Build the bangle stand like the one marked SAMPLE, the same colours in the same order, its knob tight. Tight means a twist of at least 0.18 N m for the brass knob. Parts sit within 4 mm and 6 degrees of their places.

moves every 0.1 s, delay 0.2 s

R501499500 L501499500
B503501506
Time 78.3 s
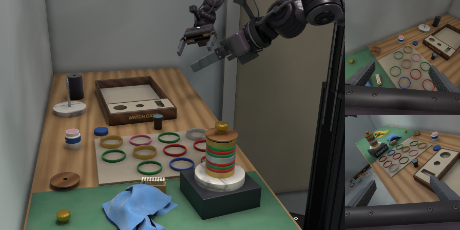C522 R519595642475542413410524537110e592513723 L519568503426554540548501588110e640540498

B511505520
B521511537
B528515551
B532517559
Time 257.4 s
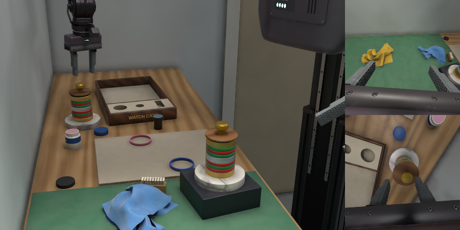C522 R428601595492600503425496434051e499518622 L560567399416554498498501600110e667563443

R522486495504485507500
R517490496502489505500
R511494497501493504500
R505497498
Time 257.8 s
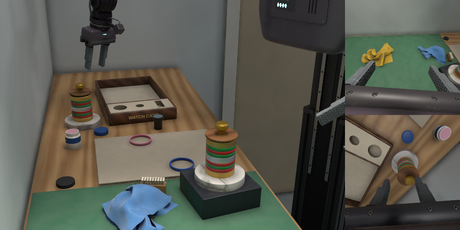C522 R438595592479597506443493418051e510511630 L560568398416554498498501600110e667563443

hold
hold
hold
hold
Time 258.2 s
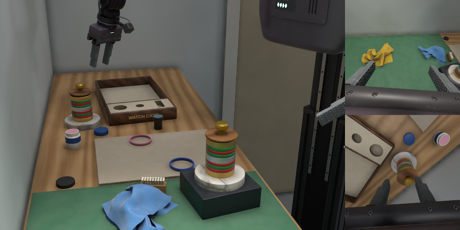C522 R441593591475597506449492414051e514509632 L560568398416554498498501600110e667563443

hold
R501498501
R501498502
hold
hold
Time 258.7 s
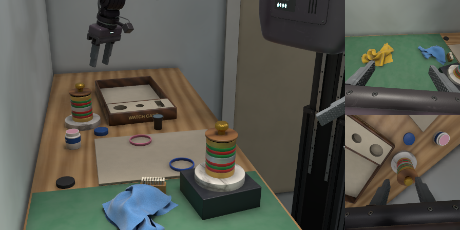C522 R440593591475597505449492414051e514509632 L560567398416554498498501600110e667563443

R501500500
hold
hold
hold
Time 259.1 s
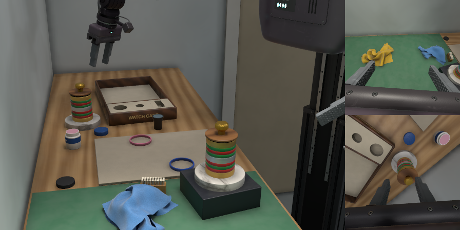C522 R440593592475597505449492415051e514509632 L560568398416554498498501600110e667563443

hold
hold
hold
hold
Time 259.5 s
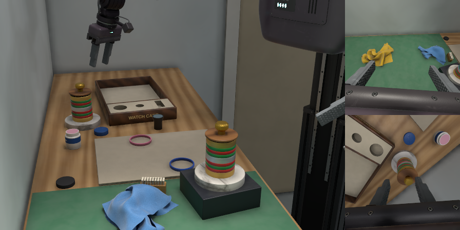C522 R440593592475597505449492415051e514509632 L560568398416554498498501600110e667563443

done
